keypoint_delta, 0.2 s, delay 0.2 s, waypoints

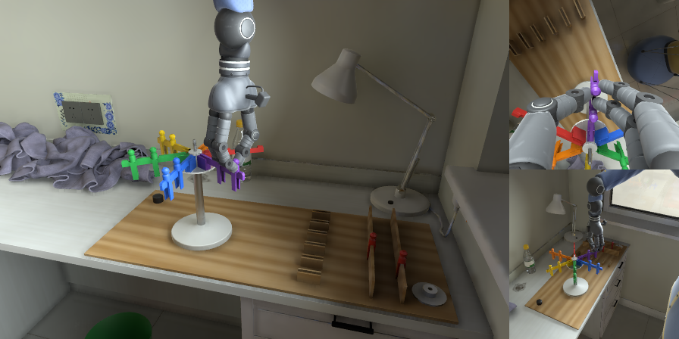R -49 297 710, -4 100 -3, -70 -5 -71, 3, tips 0 -14 176, 15 16 178, -15 8 176. Base. Camera 558, -1 41 91, 100 1 0

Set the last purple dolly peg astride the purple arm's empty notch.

R501501501496500496502500502t500505499i500492497m500499500 B500500500
